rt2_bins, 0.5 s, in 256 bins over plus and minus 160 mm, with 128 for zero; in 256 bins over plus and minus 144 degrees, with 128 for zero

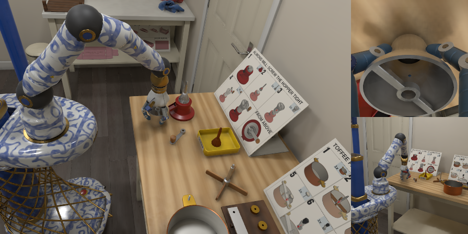R 469 143 35, 0 0 -100, -64 76 0, 50, tips 0 -34 146, 28 16 146, -28 17 146. Base. Camera 504 -674 788, 4 74 -67, 99 4 11

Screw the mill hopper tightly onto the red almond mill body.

0 128 128 152 128 128 128 191 128 128 129 128 128 128 128 128 128 128 128 128
